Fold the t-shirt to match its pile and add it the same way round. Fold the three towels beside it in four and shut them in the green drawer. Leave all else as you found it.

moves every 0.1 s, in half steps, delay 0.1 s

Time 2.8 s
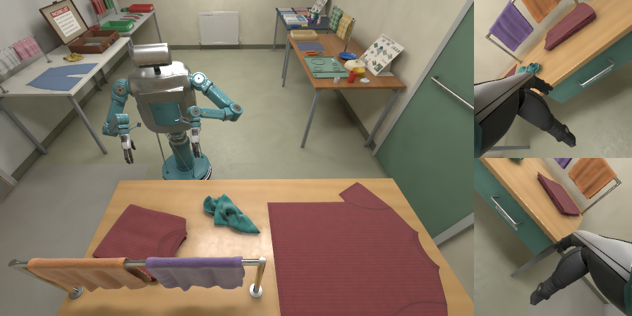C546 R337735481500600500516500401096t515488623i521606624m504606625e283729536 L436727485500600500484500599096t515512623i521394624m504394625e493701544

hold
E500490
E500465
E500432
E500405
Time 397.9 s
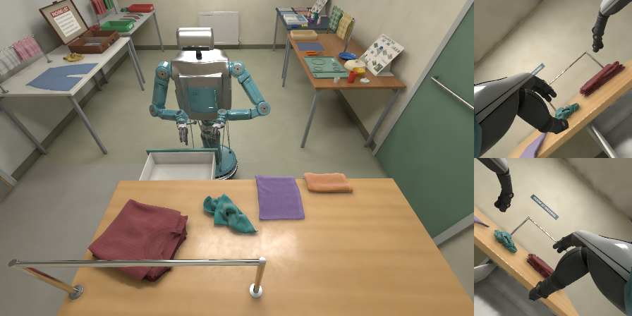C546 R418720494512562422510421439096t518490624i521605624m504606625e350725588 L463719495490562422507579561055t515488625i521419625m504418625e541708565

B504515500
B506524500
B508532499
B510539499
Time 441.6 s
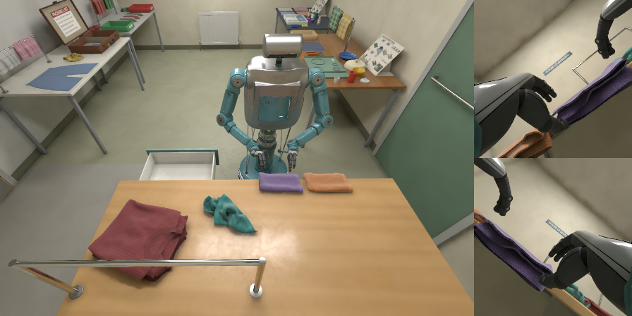C546 R536745463515540410507408461043t515518625i521576626m504576626e476727563 L579745463486540410506591540053t515487624i521419625m504419626e646723552

R500514502496498500500t501493500i500507500m500506500 L502514502496502500500t501507500i500494500m500493500
R498510500t500489500i500510500m500510500 L502512502498502500500t500511500i500490500m500490500
R500506500498500500500t500484500i500515500m500515500 Lt500512500i500488500m500488500
Rt500486500i500513500m500513500
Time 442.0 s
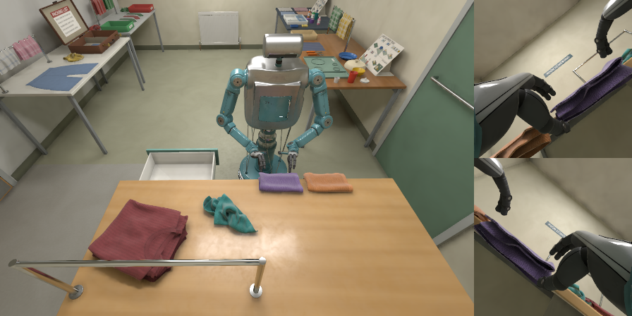C546 R536748463516537409507407463065t515507625i521587626m504587626e476727561 L580748464484538409507593537075t515498625i521408625m504408626e646723551

hold
hold
R500502494t500498500i500502500m500502500 L498502494498500500500t500501500
R500506490500500498500t500498500i500503500m500503500 L498502488t500501500i500499500m500499500
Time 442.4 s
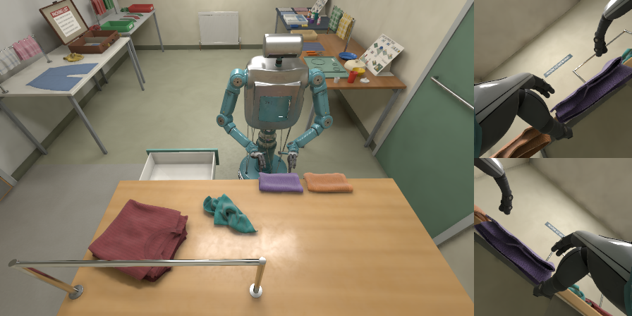C546 R536748463516537408507407464082t515498625i522595626m504595626e476727560 L579748463485537409507593537082t515502624i521405625m504405626e645724551

R498508484498498498500 L498502484498500502500
R498508480t500497500i500503500m500504500 L498502480496500502500t500501500i500498500m500498500
R498508474498500500500 L496504476t500501500
R500508472498500498500 L496504474496500500500
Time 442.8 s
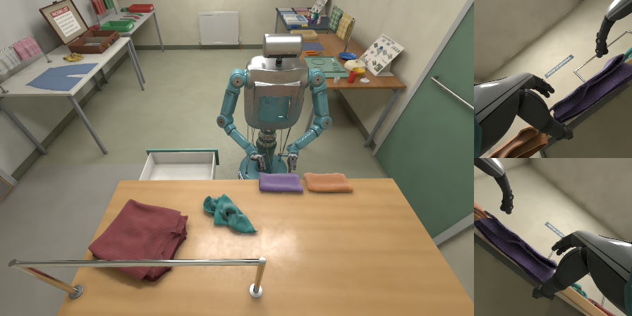C546 R536750459517536408506407465090t515495625i522599626m504599626e477726556 L579749459484535408506594535085t515503624i522403625m504403626e643724548

R502506472 L496502472
R502504472 L498500472
R502500472 L498500472
R502500472 L498500472
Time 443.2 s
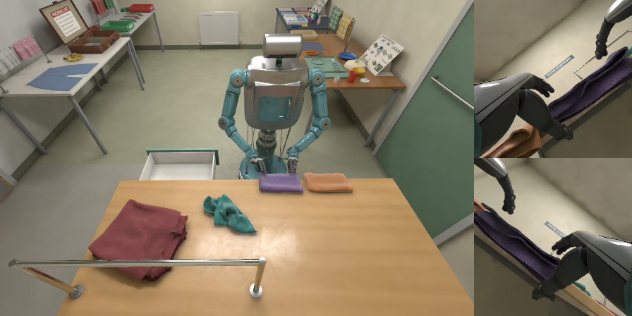C546 R536751453517535408506406466090t515494625i522600626m504599626e479726552 L578749454484534407506594533086t515504624i522403625m504403626e640723545

R502502472 L498500474
R504500476 L498500476
R504500482 L498500482
R502500486 L498500486
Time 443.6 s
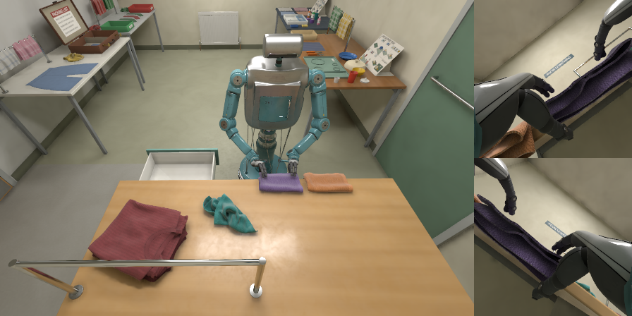C546 R537751447517535408506406466090t515494625i522600626m504599626e482726547 L578749448484534407506594533086t515504624i522403625m504403626e637723540

R500500492 L498500492
hold
hold
R500498500t500502500i499498500m500498500 Lt500499500i500502500m500501500
R500496502t500503501m500499500 L500500502t500496501i499503501
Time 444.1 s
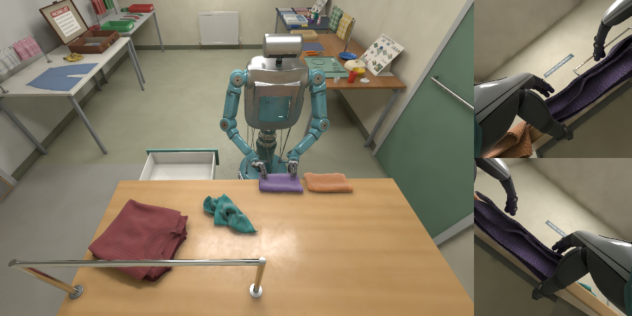C546 R537751446517535408506406466090t515494625i522600626m504599626e483725546 L578749447484534407506594533086t515504624i522403625m504403626e637722540

R498494504498500500500t500501500 L502498504t500498500i500502500
R498494504t500503500i500496500m500496500 L502496504t500496500i500505500m500504500
R500492504t500505499 L500496504i500503500
R500490504500500502500i500494500m500494500 L500496504t500497500i500504500m500504500
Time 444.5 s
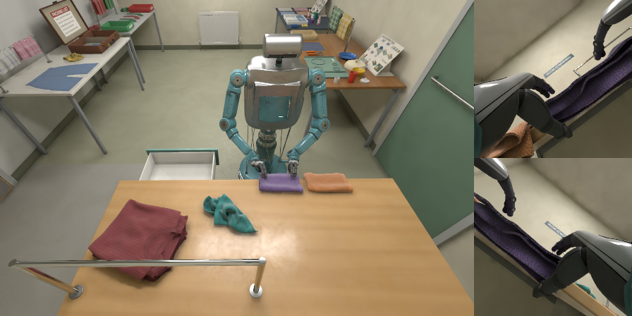C546 R537749447517534408506406466081t515499625i521595626m504596626e482726547 L578748448484534407506594534077t515499625i521408626m504406626e637723540

R498490504t500508500i500497500m500496500 L502496504t500496500i500504500m500505500
R500492504t500505500i500495500m500494500 L502496502t500494500i500506500m500507500
R500492502t500504500i500491500m500494500 L500496502t500496500i500504500m500505500
R500492502t500505500i500490500m500493500 L500494504t500495500i500506500m500505500
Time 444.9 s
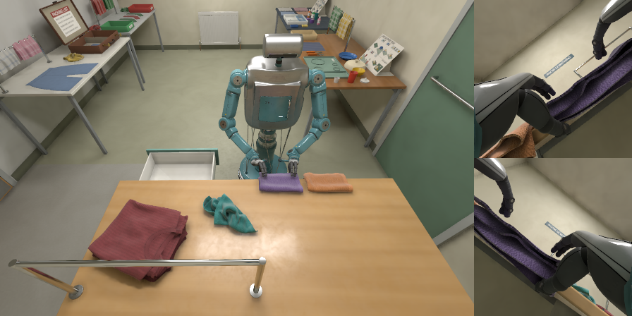C546 R537748448517534408507406466070t515505625i521590626m504590626e481726548 L578747448484534407506594534068t515495625i521413626m504412626e638723541

R498492504t500509500i500491500m500494500 L500492504t500492500m500505500
R498492504t500511500i500496500m500493500 L500492502t500494500i500506500m500507500
R500492504t500509500i500495500 L500492502t500491500i500505500
R500494504t500504500i500495500m500493500 L500492504t500495500i500507500m500507500
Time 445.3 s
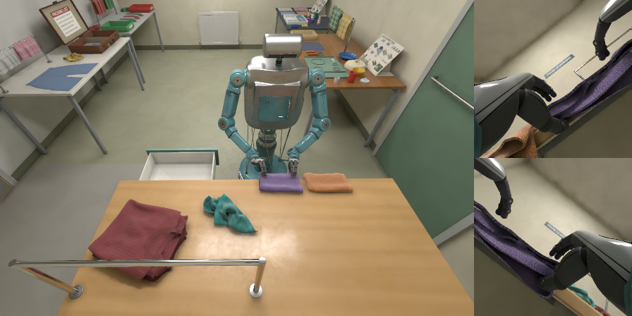C546 R536746448517534408507406466052t515514625i521580626m504582626e479726549 L578746449484534407506594534055t515488625i521419626m504418626e639723541

R500496502t500503500i500495500m500494500 Lt500491500m500506500
R500496500t500503500i500494500m500494500 L502496502t500497500i500506500m500506500
Rt500504500m500494500 Lt500497500i500505500m500505500
Rt500504500 L500500500i500502499m500502499
